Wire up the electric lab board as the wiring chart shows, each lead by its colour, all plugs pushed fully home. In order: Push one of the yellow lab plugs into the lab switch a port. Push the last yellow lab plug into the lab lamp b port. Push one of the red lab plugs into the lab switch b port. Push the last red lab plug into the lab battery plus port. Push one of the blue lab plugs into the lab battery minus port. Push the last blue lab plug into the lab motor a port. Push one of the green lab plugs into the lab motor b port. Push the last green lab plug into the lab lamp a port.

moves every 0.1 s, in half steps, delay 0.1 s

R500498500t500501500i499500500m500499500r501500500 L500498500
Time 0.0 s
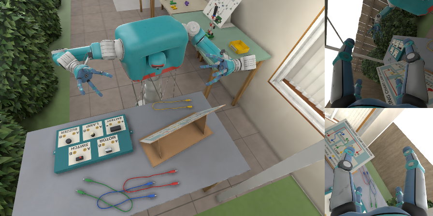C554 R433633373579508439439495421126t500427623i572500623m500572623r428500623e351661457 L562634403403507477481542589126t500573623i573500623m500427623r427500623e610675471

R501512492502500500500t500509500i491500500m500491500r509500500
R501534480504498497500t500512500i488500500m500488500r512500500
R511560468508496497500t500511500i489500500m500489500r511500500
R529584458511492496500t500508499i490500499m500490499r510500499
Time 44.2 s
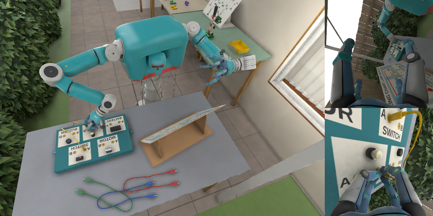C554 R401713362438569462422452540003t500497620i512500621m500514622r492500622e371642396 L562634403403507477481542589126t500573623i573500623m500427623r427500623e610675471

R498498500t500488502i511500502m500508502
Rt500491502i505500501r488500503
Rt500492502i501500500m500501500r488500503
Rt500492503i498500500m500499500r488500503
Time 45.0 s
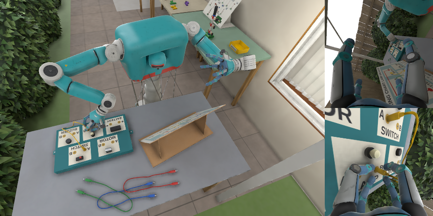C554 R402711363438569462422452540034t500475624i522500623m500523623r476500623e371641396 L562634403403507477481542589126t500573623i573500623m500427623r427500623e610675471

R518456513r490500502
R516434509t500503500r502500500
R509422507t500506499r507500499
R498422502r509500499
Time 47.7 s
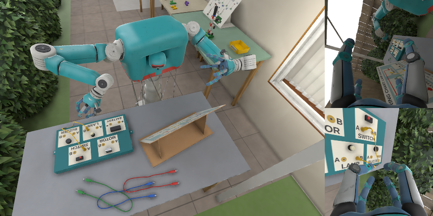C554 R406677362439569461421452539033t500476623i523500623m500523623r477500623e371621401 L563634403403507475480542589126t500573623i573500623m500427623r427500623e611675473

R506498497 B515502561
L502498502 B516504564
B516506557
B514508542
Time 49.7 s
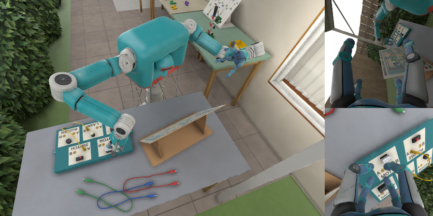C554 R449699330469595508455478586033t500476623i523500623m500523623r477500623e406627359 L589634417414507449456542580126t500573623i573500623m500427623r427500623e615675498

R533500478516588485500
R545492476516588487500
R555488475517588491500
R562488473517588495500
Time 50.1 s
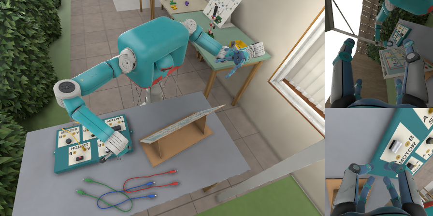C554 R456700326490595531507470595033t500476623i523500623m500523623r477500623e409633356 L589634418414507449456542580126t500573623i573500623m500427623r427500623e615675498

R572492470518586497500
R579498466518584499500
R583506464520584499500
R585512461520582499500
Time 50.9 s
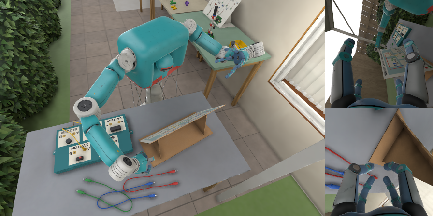C554 R491703310540583538586452515033t500476623i523500623m500523623r477500623e427649347 L589634418414507449456542580126t500573623i573500623m500427623r427500623e615675498

R575516439522578496500
R566512434521576494500
R547502443517562493500
R529496457513544496500
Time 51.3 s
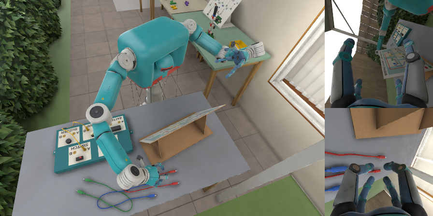C554 R508707296560577522577451459033t500476623i523500623m500523623r477500623e438655345 L589634418414507449456542580126t500573623i573500623m500427623r427500623e615675498

R514494475508524497500
hold
hold
hold
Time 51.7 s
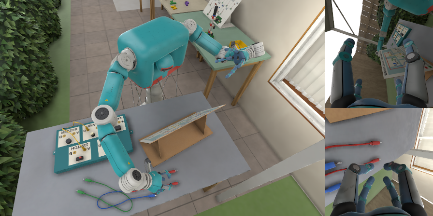C554 R513707289566574514565453440033t500476623i523500623m500523623r477500623e442656345 L589634418414507449456542580126t500573623i573500623m500427623r427500623e615675498

hold
hold
R521516505
R542534507498498500500
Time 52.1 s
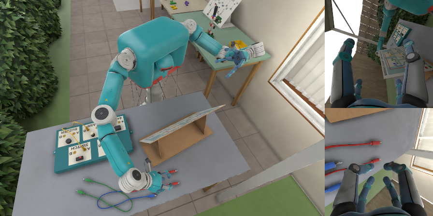C554 R512707289566574513565453441033t500476623i523500623m500523623r477500623e442656345 L589634418414507449456542580126t500573623i573500623m500427623r427500623e615675498

R548544508
R538540508
R521534507
R509526503
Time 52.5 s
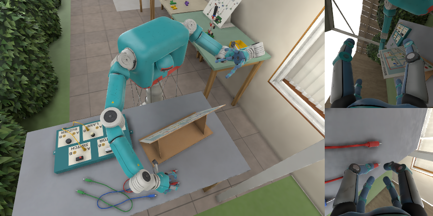C554 R522716291565574514566453442033t500476623i523500623m500523623r477500623e452662345 L589634418414507449456542580126t500573623i573500623m500427623r427500623e615675498

R502518502
R500510502
hold
hold
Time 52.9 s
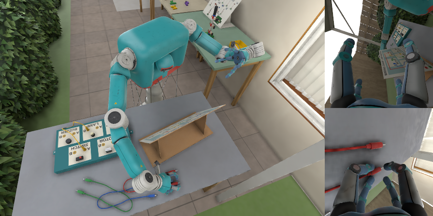C554 R523720291566574513566452442032t500478623i523500623m500523623r477500623e454663346 L589634418414507449456542580126t500573623i573500623m500427623r427500623e615675498

hold
R498504502t500504501i495500500m500496501r505500500
hold
R498506502t500504500i494500500m500496500r505500500
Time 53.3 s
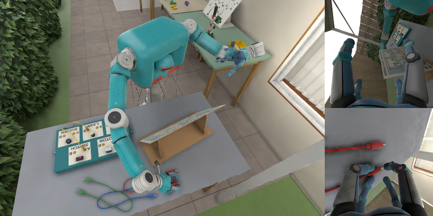C554 R523720291566574513566452442030t500479623i523500623m500523623r478500623e454663346 L589634418414507449456542580126t500573623i573500623m500427623r427500623e615675498

Rt500505500i494500500m500494500r505500500
Rt500504500i494500499m500494499r505500500
R500502500t500499501i494500500r499500500
R500504500i494500500m500494500
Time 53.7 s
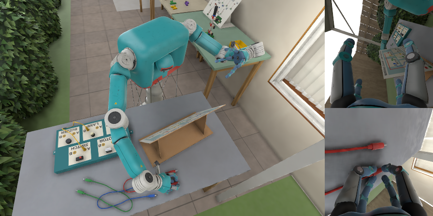C554 R523720291565574513566452442018t500485623i516500623m500517623r484500623e454663346 L589634418414507449456542580126t500573623i573500623m500427623r427500623e615675498

Rt500497500i495500500
R498504502i494500499m500495500
Ri494500500m500494500
R498506502i495500500m500494500
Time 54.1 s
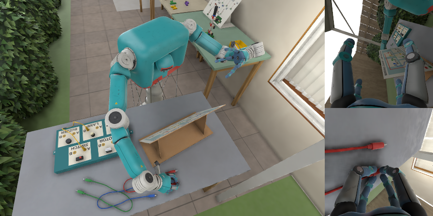C554 R523720291566574513566452442014t500485622i510500623m500512623r484500622e454664346 L589634418414507449456542580126t500573623i573500623m500427623r427500623e615675498

Ri495500500m500494500
Ri495500499m500494499
Rt500507497i486500491m500485491r511500495
Rt500517491i473500479m500473479r524500486
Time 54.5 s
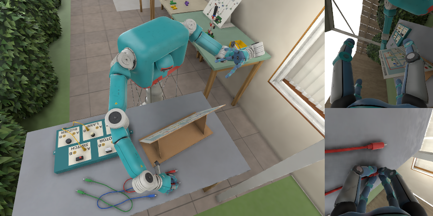C554 R523721291566574513566452442010t500485622i507500624m500508625r484500622e454664346 L589634418414507449456542580126t500573623i573500623m500427623r427500623e615675498

R498504502t500523484i466500466m500466466r533500475
R496490503i467500468m500466468r531500476
R494472503t500519487i469500471m500468471r529500478
R487448504t500516490i472500475m500471475r527500481
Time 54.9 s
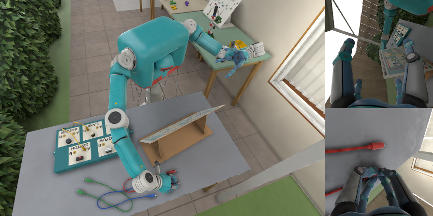C554 R523720291565574513566453442002t500490620i503500622m500505622r486500621e452663346 L589634418414507449456542580126t500573623i573500623m500427623r427500623e615675498

R473428509498498498500t500511493i477500482m500476481r522500486
R446414515491484495500
R422408519482470491500t500512493
R407414524475462486500t500513492i475500480m500474479r524500484
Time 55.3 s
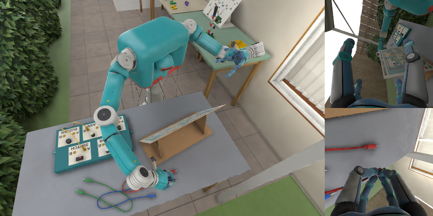C554 R517707293566574514568450446003t500489620i503500622m500506623r486500621e441656345 L589634418414507449456542580126t500573623i573500623m500427623r427500623e615675498

R397426530475458484500t500516489i473500476m500471475r526500481
R392436531473458482500t500518488i470500473m500469472r529500478
R387442529472458480500t500519487i469500471m500468470r530500477
R385448530470460479500
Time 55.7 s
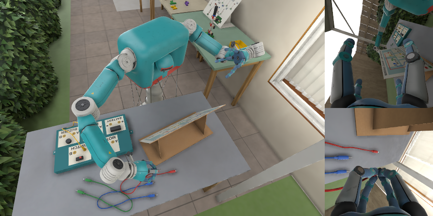C554 R493689299569569520572433483003t500490620i503500621m500506623r486500621e416645351 L589634418414507449456542580126t500573623i573500623m500427623r427500623e615675498

R384454532468462477500
R382460532468464477500
R380464533465466475500
R384470532463468476500
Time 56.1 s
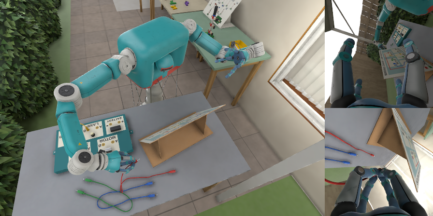C554 R471681305573564524562423514002t500490620i503500621m500506622r486500621e404636359 L589634418414507449456542580126t500573623i573500623m500427623r427500623e615675498

R386474534461472476500
R386476532456476477500e519402529
R381478530450480478500t500516489i472500475m500470474r528500480
R376480533444484481500t500518487i470500471m500468470r531500476
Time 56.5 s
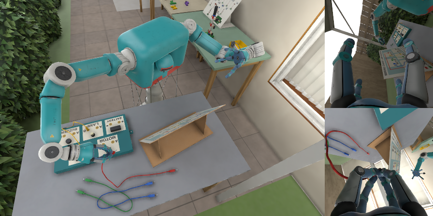C554 R446675312578558522543424548002t500490620i503500621m500506622r486500621e403615367 L589634418414507449456542580126t500573623i573500623m500427623r427500623e615675498

R376486533439486488500
R382492534434490495500
R386498534429492502500
R392504531427494512500t500513492i475500479m500473478r525500483
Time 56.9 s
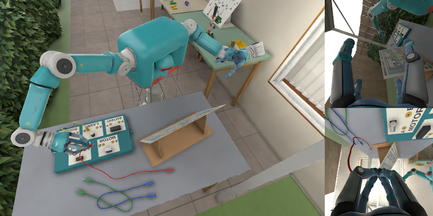C554 R420672319582557504531450581002t500490620i503500621m500506622r486500621e405605372 L589634418414507449456542580126t500573623i573500623m500427623r427500623e615675498

R397510530425494523500t500511493i478500482m500476481r522500485
R409520528425494535500
R419528526429496547500m500475481r522500486
R431540522434494554500
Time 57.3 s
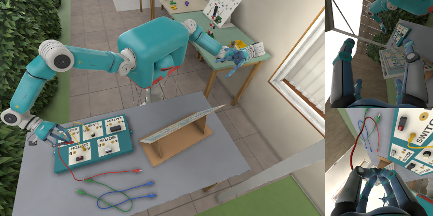C554 R398675324573564474530505595003t500490620i503500621m500506623r486500621e404599378 L589634418414507449456542580126t500573623i573500623m500427623r427500623e615675498

R443556520443492556500
R458586513466496538500
R473608507488498514500t500512492i476500481m500474479r524500484
R486600502t500511493i478500482m500475481r522500485
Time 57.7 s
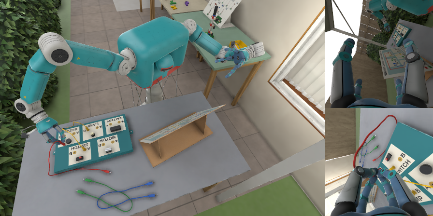C554 R385688328549571450516549586003t500490620i503500621m500506623r486500621e402598382 L589634418414507449456542580126t500573623i573500623m500427623r427500623e615675498

R496570501
R500534502
hold
hold
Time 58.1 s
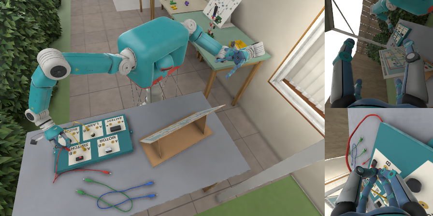C554 R383704328549571450515550585003t500490620i503500621m500506623r486500621e397609376 L589634418414507449456542580126t500573623i573500623m500427623r427500623e615675498

hold
hold
hold
R511504502495500507500
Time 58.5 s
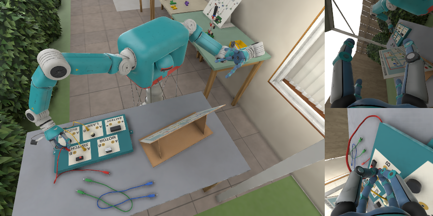C554 R383704328549571450515550585003t500490620i503500621m500506623r486500621e397609376 L589634418414507449456542580126t500573623i573500623m500427623r427500623e615675498

R519512505492500514500
R519512505494500513500
R512510502495500509500
R506508501
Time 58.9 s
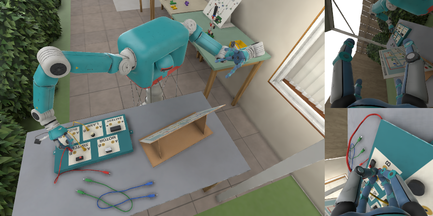C554 R386706329544572447512554583003t500490620i503500621m500506623r486500621e398607377 L589634418414507449456542580126t500573623i573500623m500427623r427500623e615675498

R502506502
R500504502
R500502502
R500504500
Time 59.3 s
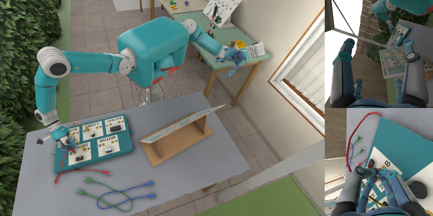C554 R387708329543573446511555583003t500490620i503500621m500506623r486500621e397608377 L589634418414507449456542580126t500573623i573500623m500427623r427500623e615675498

R500504500
R498504500
R500504500
R500504500t500512492i476500481m500474479r524501484
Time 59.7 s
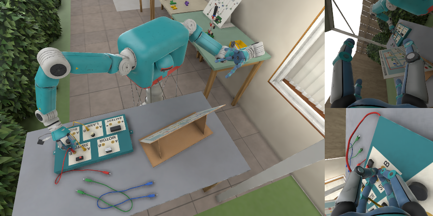C554 R387709329543573446511555583003t500490620i503500621m500506623r486500621e397608376 L589634418414507449456542580126t500573623i573500623m500427623r427500623e615675498

Rt500515490i474500477m500471475r527501481
R500502500500500502500t500517489i471500474m500468472r530501478
Rt500518488i470500472m500467470r531501476
Rr531501476
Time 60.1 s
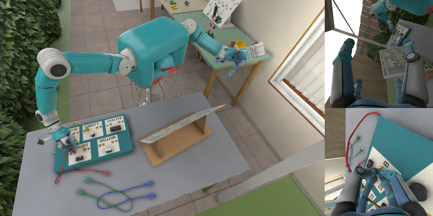C554 R387709329543573446510555583003t500490620i502500621m500506622r486500621e397609376 L589634418414507449456542580126t500573623i573500623m500427623r427500623e615675498

Rr531501476
R500506500
R500512500
R500516500
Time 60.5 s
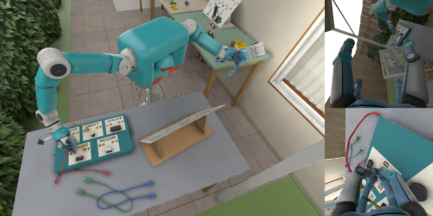C554 R387710329542573446510555583002t500490620i502500621m500506622r486500621e397609376 L589634418414507449456542580126t500573623i573500623m500427623r427500623e615675498

R500516500
R500518500
R500518500
hold
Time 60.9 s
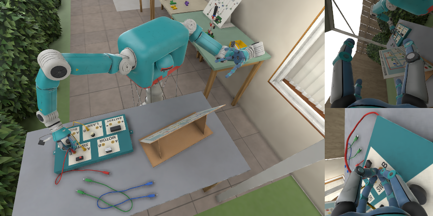C554 R387711329543572446510556582002t500490620i502500621m500506622r486500621e397610375 L589634418414507449456542579126t500573623i573500623m500427623r427500623e615675498

hold
hold
R500504500t500517488i471500473m500468471r530500477
R500500500t500511493i481500484m500477482r523500486
R500498500t500497500i503500497m500500496r505500497
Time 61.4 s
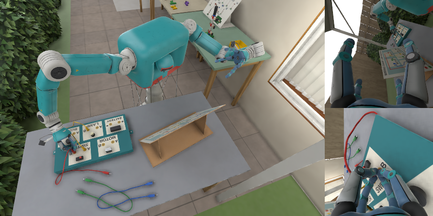C554 R387712329543573446510555583002t500490620i502500621m500506622r486500621e397611375 L589634418414507449456542580126t500573623i573500623m500427623r427500623e615675498

Rt500489503i518500502m500514500r494500501
Rt500488503i519500503m500515501r492500502
Rt500488503r492500502
Rt500494502r494500502
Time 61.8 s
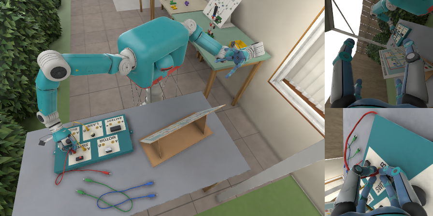C554 R387712329542573446510555583019t500482622i513500622m500514622r482500622e397610375 L589634418414507449456542580126t500573623i573500623m500427623r427500623e615675498

R500498502t500498500i505500500m500509502r497500500
R497492507i504500500m500510502
R492484512m500511502
R483466519m500509502
